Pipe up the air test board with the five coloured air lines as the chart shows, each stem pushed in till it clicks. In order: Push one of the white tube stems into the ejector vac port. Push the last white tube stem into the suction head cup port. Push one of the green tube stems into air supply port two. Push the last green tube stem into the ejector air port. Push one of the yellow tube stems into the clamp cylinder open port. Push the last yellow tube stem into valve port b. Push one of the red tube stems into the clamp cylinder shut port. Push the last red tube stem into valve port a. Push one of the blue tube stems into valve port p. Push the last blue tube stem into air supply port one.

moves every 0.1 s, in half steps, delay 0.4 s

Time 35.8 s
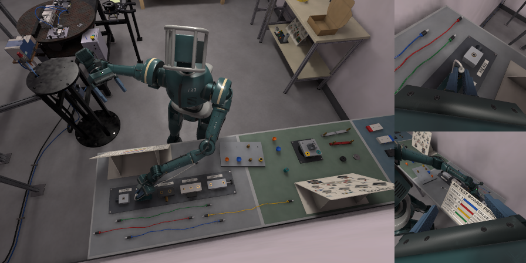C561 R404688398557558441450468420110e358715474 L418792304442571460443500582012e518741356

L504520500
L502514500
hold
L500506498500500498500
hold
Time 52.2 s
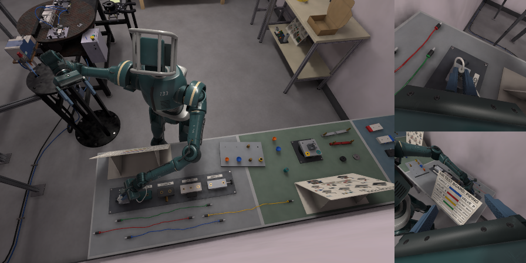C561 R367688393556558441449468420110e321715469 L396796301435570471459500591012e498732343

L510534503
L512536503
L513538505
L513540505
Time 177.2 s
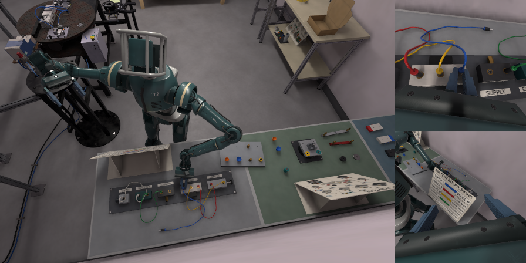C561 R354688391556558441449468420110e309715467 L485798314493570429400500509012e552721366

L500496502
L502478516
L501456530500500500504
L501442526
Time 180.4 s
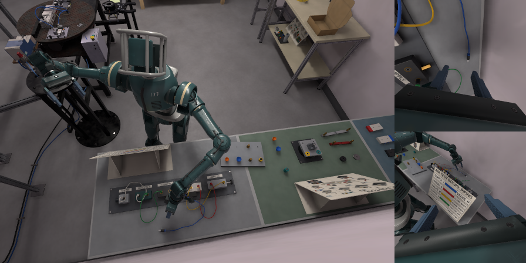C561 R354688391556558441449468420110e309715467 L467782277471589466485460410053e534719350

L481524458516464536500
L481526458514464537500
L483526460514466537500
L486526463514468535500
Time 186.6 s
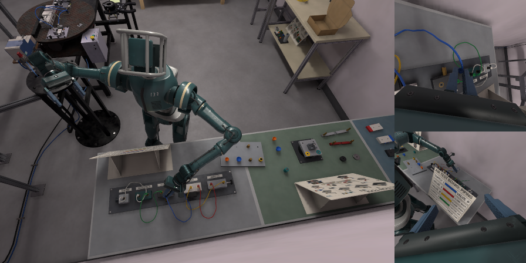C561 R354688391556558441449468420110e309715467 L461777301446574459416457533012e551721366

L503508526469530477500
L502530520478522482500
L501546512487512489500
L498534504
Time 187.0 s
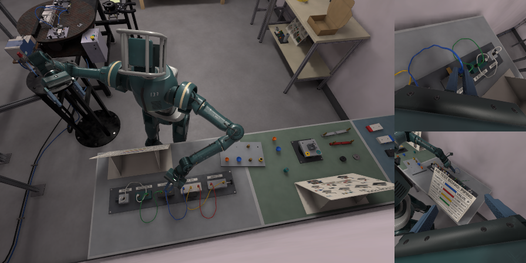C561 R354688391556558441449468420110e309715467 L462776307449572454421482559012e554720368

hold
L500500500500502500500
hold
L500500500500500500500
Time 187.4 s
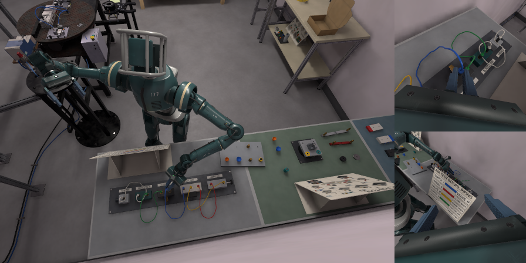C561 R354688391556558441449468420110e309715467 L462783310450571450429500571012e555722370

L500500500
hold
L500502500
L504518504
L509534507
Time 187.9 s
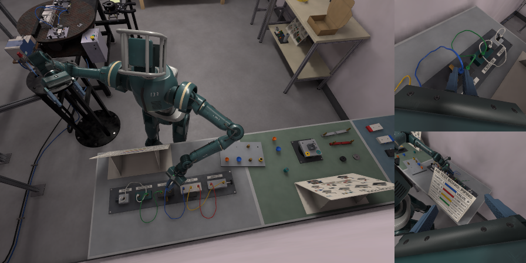C561 R354688391556558441449468420110e309715467 L462783310449571450430500571012e555722370

L509538507
L504532504e495502494
L500518502e495502494
L500504500e498502498
hold
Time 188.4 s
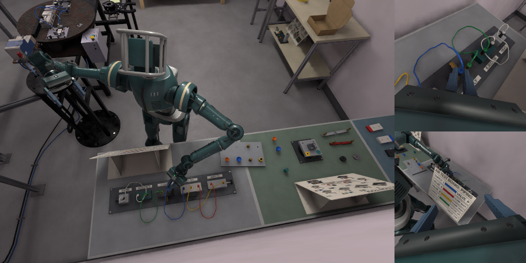C561 R354688391556558441449468420110e309715467 L463788311449571450430500571012e555723370

hold
L500500500
L502504500
L504512498
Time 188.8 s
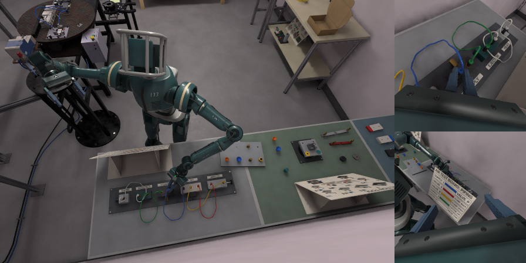C561 R354688391556558441449468420110e309715467 L463791311449571450430500571012e554724369

L504518498
L502518500
L502514500
hold
hold
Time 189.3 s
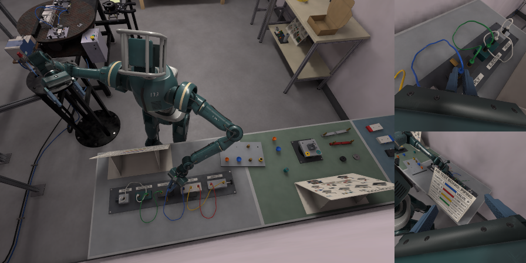C561 R354688391556558441449468420110e309715467 L464793311449571450430500571012e554724369

hold
L502514500
L502522500
L502528500
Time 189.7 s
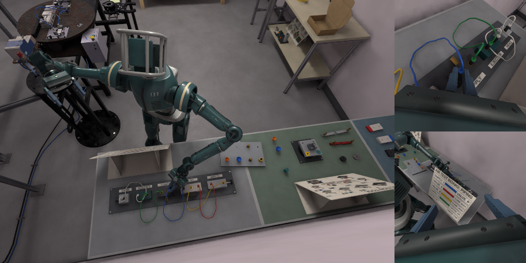C561 R354688391556558441449468420110e309715467 L464795311449570450430500571012e554725369

L504530502
L504532502
L506528503
L509530505
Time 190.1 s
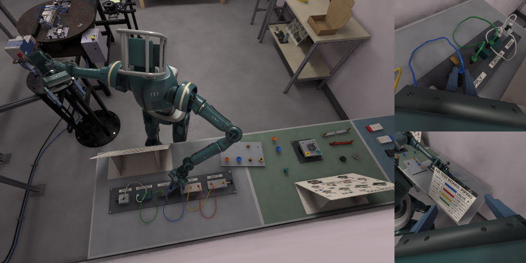C561 R354688391556558441449468420110e309715467 L464796311449570450430500571012e554726369

L509534505
hold
L509534505507498493500
hold
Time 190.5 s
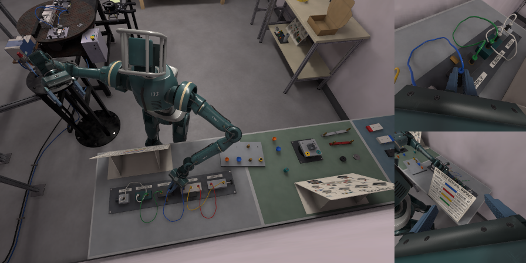C561 R354688391556558441449468420110e309715467 L464797311448568449430500571012e553727369

hold
L506524503
L506516501
L504506500
L502498498
L500496498
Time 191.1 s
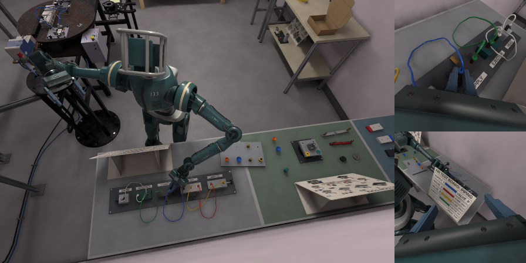C561 R354688391556558441449468420110e309715467 L464797311447568448430500571012e554727370

hold
hold
L502498498
L502500498498500500515
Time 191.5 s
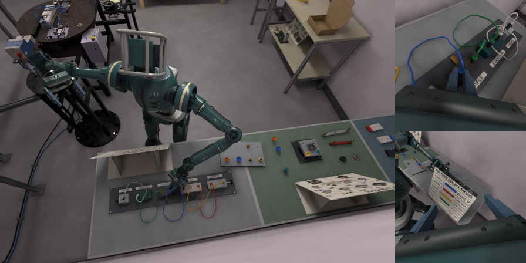C561 R354688391556558441449468420110e309716467 L464797311449570450430499571012e553726369

hold
hold
hold
L502498504
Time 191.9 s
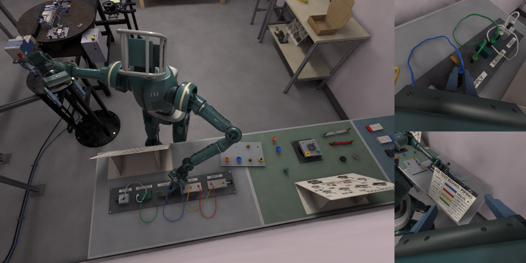C561 R354688391556558441449468420110e309715467 L464797311450571450430500571018e553726369

L514480517
L527458529
L529434529500500500503
L523422524500500500504
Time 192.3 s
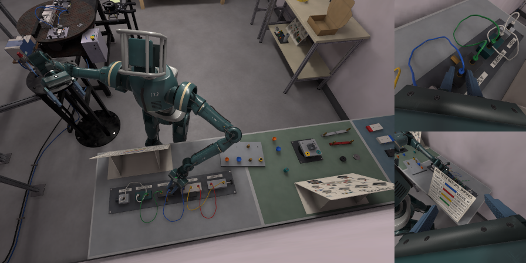C561 R354688391556558441449468420110e309715467 L464797311450570450430500571027e553726369

L511422513
L502432504
L500460500
L500488500
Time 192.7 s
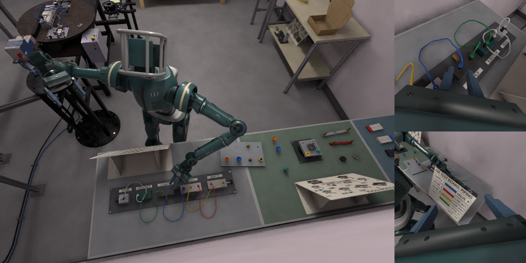C561 R354688391556558441449468420110e309715467 L469786316450570450430500571031e558721375

hold
hold
hold
L500474498500500500512
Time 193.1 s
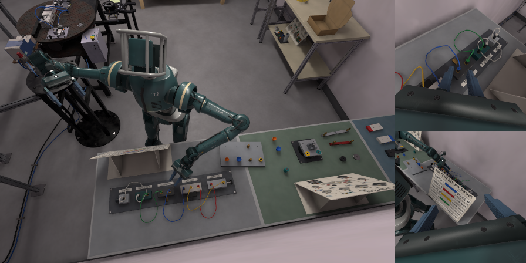C561 R354688391556558441449468420110e309715467 L470775317450571450430500571031e562716380

L500450498500500500524
L500442498
L502446498500500502526
L502448498
L500448500500500500512
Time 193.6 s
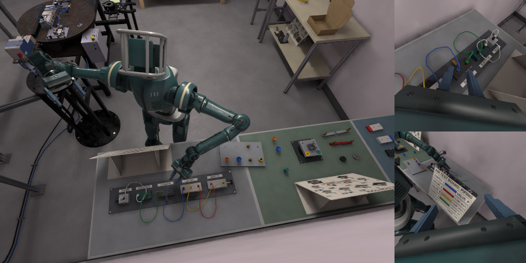C561 R354688391556558441449468420110e309715467 L470771317450571450430500571035e562716381

L500446498
L500446498
L500444498
L500448498
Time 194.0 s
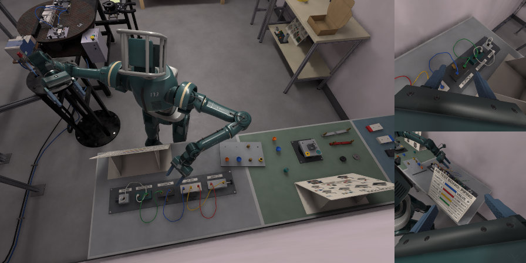C561 R354688391556558441449468420110e309715467 L471758317449570450430500571070e563713383

L500470498
L500490500
hold
hold
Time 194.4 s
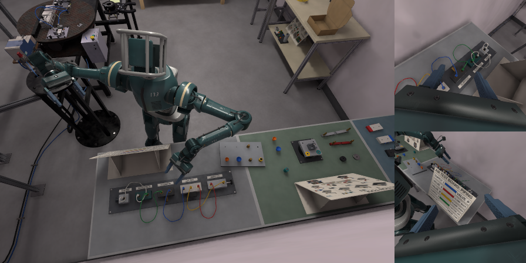C561 R354688391556558441449468420110e309715467 L471747317450571450430500571070e563712383

hold
hold
hold
hold
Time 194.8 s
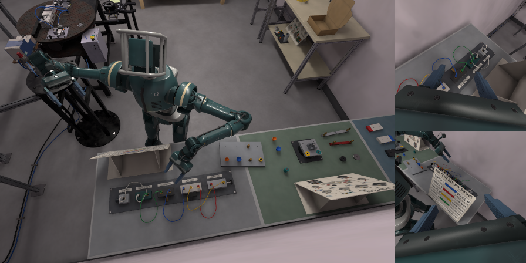C561 R354688391556558441449468420110e309715467 L471745316450571450430500571070e563712383

hold
hold
hold
hold
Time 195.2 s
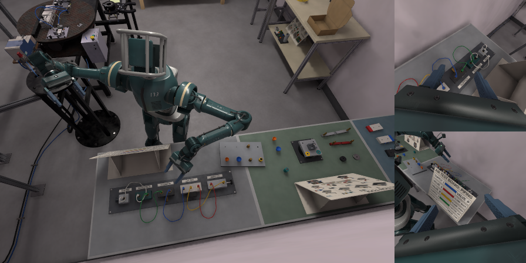C561 R354688391556558441449468420110e309715467 L471745316450571450430500571070e563712383

hold
hold
hold
hold
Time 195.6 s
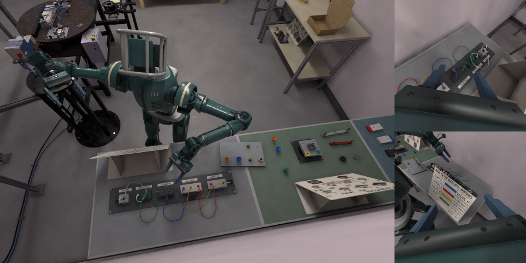C561 R354688391556558441449468420110e309715467 L471745316450571450430500571070e563712383

done
